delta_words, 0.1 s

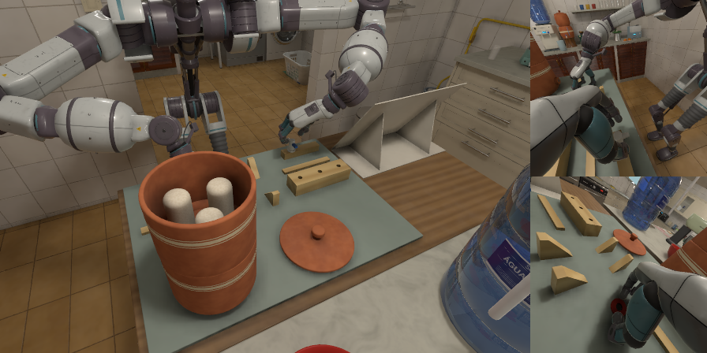R -154 642 647, 0 100 0, 83 0 -56, 17, tips 24 31 134, 26 82 135, 9 55 81. L 111 549 893, -18 91 38, 90 -1 44, 45, tips 21 -26 153, 30 -91 155, 6 -91 154. Base. Camera 656, 1 64 77, 100 -2 0

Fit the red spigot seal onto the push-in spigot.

R down 1 close 15t500502499i501495498m500500500 L right 1 down 19 near 1 tipaway 0 close 7t501500500i500501500m500501500 B500500500
